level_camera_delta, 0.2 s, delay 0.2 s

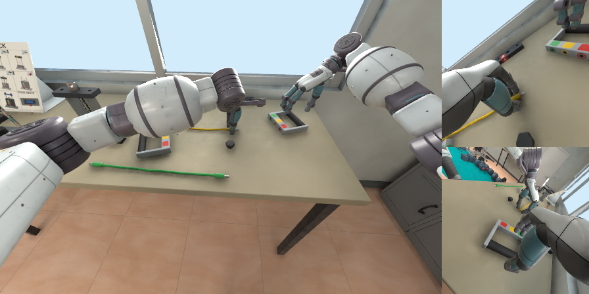R 329 373 610, -12 99 -2, -96 -12 -25, 84, tips 22 6 153, 30 110 155, 6 110 155. L 48 420 537, 1 100 1, -7 1 -100, 22, tips 22 -38 153, 30 -80 154, 6 -82 154. Base. Camera 440, 0 70 71, 100 0 0

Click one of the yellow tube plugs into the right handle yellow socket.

R500502501500500500501t500500500i500500500m500500500 L500505500500500500511t500508502i500498500m500500500 B500500500
